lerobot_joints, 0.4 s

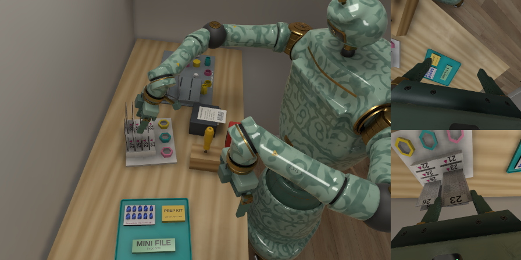R joints 101 19 -97 62 -130 89 -151, 686 -158 169, 34 -10 -93, 16 99 -5, 68. L joints 116 45 -94 94 142 -119 89, 521 245 277, 0 0 -100, 0 100 0, 110. Torso joints 283. Base. Camera 788 604 955, -26 -63 -73, -95 30 8
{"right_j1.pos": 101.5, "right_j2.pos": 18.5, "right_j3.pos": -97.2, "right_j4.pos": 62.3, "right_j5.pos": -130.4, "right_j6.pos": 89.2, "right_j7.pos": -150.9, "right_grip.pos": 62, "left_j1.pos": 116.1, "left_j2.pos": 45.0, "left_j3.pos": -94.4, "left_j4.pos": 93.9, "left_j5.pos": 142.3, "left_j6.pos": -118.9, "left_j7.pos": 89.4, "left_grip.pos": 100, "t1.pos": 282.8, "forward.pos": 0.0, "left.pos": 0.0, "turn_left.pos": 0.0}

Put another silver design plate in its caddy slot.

{"right_j1.pos": 100.8, "right_j2.pos": 19.0, "right_j3.pos": -96.9, "right_j4.pos": 62.9, "right_j5.pos": -130.5, "right_j6.pos": 88.3, "right_j7.pos": -150.1, "right_grip.pos": 52, "left_j1.pos": 116.1, "left_j2.pos": 45.1, "left_j3.pos": -94.4, "left_j4.pos": 93.9, "left_j5.pos": 142.3, "left_j6.pos": -118.8, "left_j7.pos": 89.4, "left_grip.pos": 100, "t1.pos": 282.8, "forward.pos": 0.0, "left.pos": 0.0, "turn_left.pos": 0.0}
